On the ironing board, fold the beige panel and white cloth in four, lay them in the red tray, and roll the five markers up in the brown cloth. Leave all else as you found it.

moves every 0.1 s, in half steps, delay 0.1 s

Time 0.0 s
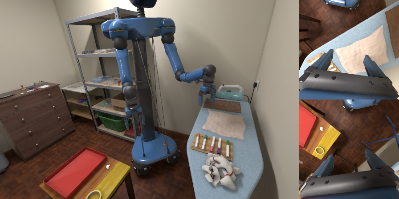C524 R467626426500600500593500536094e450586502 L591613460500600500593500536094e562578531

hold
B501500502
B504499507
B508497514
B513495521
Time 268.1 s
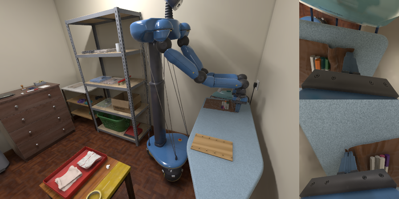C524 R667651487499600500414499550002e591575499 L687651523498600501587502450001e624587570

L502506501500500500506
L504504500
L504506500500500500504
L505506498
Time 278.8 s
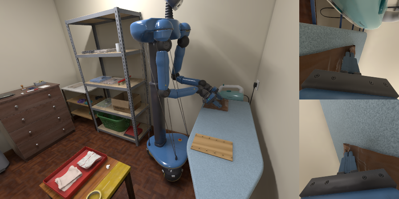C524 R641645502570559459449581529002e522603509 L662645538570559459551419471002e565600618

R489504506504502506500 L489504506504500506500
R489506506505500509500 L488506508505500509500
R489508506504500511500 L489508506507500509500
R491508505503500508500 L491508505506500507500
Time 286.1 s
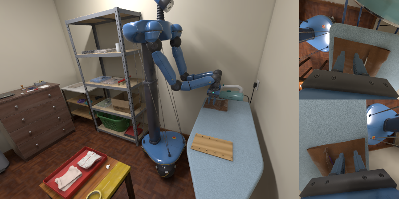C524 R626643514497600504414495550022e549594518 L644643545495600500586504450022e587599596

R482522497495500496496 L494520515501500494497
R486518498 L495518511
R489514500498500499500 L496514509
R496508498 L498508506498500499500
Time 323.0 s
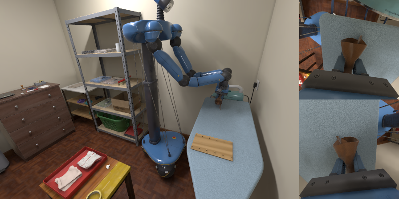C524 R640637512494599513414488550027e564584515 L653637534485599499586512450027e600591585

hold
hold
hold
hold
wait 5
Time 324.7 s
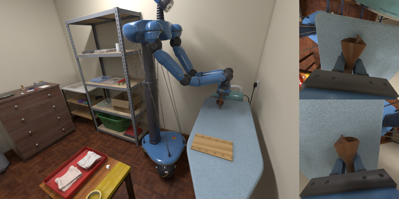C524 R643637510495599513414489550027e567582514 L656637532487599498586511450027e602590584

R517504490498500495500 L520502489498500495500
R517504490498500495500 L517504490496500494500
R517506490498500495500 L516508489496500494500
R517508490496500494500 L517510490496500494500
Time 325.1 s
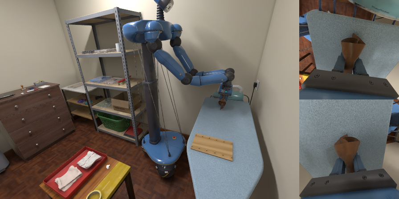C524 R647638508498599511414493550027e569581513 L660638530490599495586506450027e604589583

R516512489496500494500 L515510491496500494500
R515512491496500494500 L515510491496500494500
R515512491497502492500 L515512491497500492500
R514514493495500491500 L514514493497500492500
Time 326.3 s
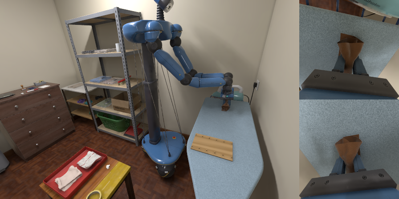C524 R655647503514599502414511550027e568582514 L668647525506599486586488450027e602590584

hold
hold
hold
hold
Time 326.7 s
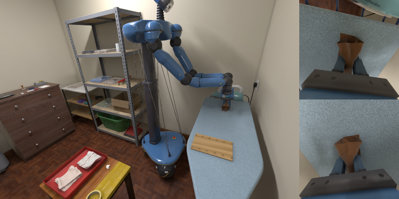C524 R655648503514599502414511550027e568582514 L668647525506599486586488450027e602590584

R500498500498500499504 L498498499500500500504
hold
R499500502500500500508 L497500501500500500508
R497500503
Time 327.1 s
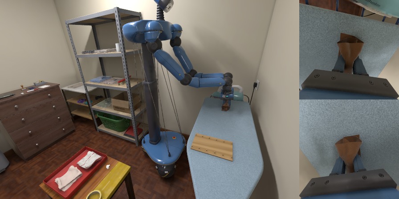C524 R655648503515599501414512550027e567582514 L668647525506599486586488450029e602590584

R497500503500500500512 L497500503500500500505
R497500503
R495500502500500500505 L497500503500500500504
L497500503
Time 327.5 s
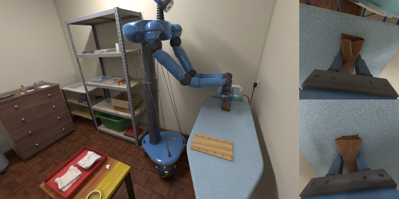C524 R654648504515599501414512550044e567582514 L667647526506599486586488450043e602590584

R497500501500502500504 L497500503500500500505
R497498501 L497498501
R497498503500500500504 L497498501500500500504
R497500503 L497500501
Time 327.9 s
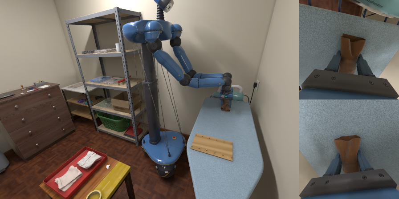C524 R654648504515599501414512550052e566583514 L667647526506599486586488450052e601591585

R497500503500500500505 L497500503500500500504
R497500501
R496500500500500500504 L496498500500500500505
R496500500 L496500500
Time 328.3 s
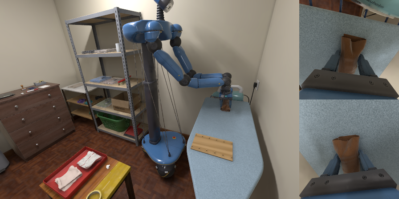C524 R653648504515599501414512550061e565583514 L666648526506599486586488450061e600591585

R497498503500500500505 L497500503500500500504
R497498503 L497500503
R497500503500500500504 L497500503500500500505
hold
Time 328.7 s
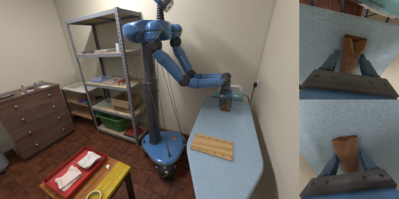C524 R652648505515599501414512550070e564584515 L665648527506599486586488450070e600592586

R497500501 L497500501
R497500501 L496500500
R497500501
L497498501
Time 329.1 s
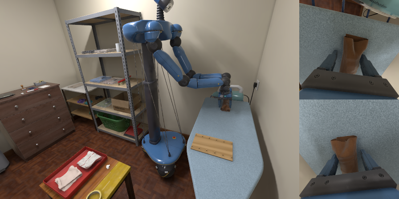C524 R652648505515599501414512550070e564585515 L665648527506599486586488450070e599592586

L499498502
hold
hold
R503494497501500498510 L505496498500500500510
R507490494501498498515 L509492495500500500515
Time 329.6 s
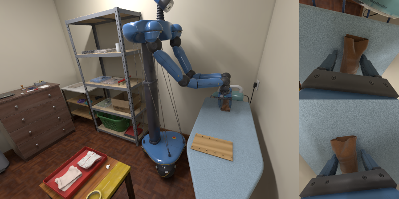C524 R652648505515599501414512550070e564585515 L665648527506599486586488450070e600592586

R506482496 L506484496
R503474499500500500517 L502476501500500500517
R499466502 L499468502
R497464503 L497462501
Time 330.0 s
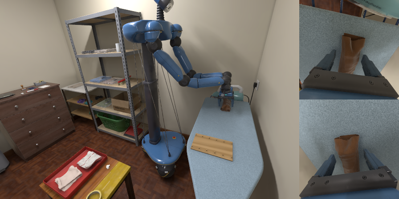C524 R653643504515599502414513550087e564584514 L666643527506599486586488450087e600591585

R495466502 L497464501
R496470500 L497470501
R495474496 L498474504498500499500
R492478492499500497503 L499478506499500497500
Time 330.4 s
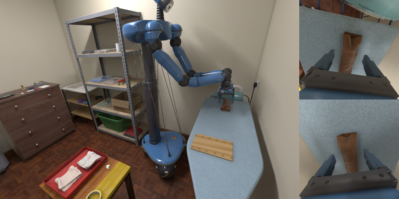C524 R652637505515599502414513550087e564585514 L665637527506599486586488450087e601591585

R486480487 L498480510499500497500
R481480483499500497500 L498480510499500497503
R478482480499500497500 L496482514499500497500
R475484476 L497484516
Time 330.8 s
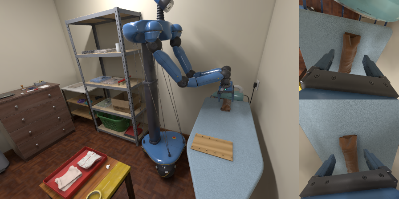C524 R649632501518598501414515550090e560587513 L665632529508598485585485450087e599593587

R471488472498500499500 L499486517499500497500
R471490470496500498500 L500490515
R476492475 L498494514498500499500
R484496482499500497500 L500496511
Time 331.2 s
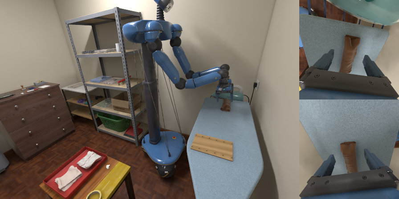C524 R644629496519598500415517549090e556590512 L665629532510598484585483450090e598593589

hold
R496500498
L500498500
R500500500
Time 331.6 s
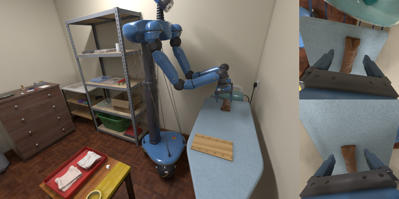C524 R641629494520598499415518549090e554591512 L665629534510598483585483450090e598594590

R497498501 L497498501501500498500
R482494505499500497500 L485492509498498495500
R465488511496500494500 L468486519498498490500
R446482518492500492500 L452480531497498486500
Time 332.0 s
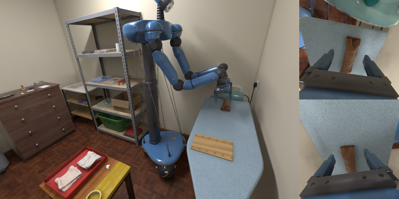C524 R639628494521598498415519549090e552592512 L663628535513598483585480451090e596595591

R431478523491500490500 L441476540495498482500
R427480523490502487500 L436478542495498482500
R430484522490502487500 L438482543495498482500
R431488518491500490500 L442488543497498481500
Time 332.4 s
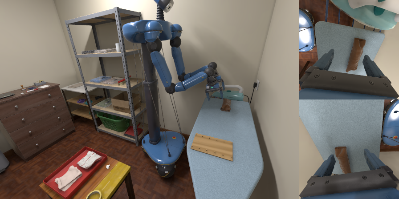C524 R624624499530595491418530548090e537599517 L650623543526594480582467453090e582601600

R431492518491500490500 L443494545502498481500
R432494516491500490500 L444496550503498482500
R433494515491502490500 L445496557504498480500
R433494515490502489500 L448496560504498480500
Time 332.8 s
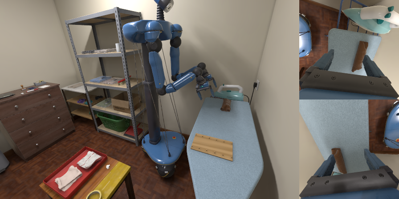C524 R609622502538591485421540546090e518603521 L638621554540590481577456454090e565604614

R435496514490502489500 L452498562506496481500
R435498514491502492500 L462498562505496483500
R436500512491502492500 L471500564505496483500
R437502510491502492500 L479504569507496483500
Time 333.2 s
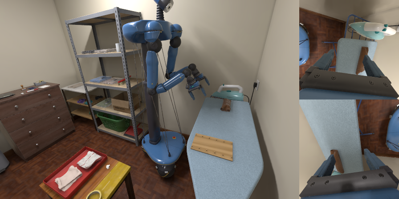C524 R594621505544587478425550544090e498603523 L628621568553584485571447454090e550601632

R440504507491502492500 L487506571506498485500
R454504506492500492500 L494506559505498489500
R467502505495500496500 L498504540504498491500
R484502502 L500502520
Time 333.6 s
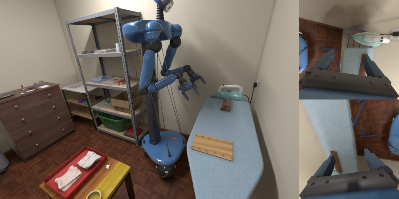C524 R582622507549582472429557541090e477598521 L625622582562578490566441453090e536593646

L502502505
hold
hold
hold
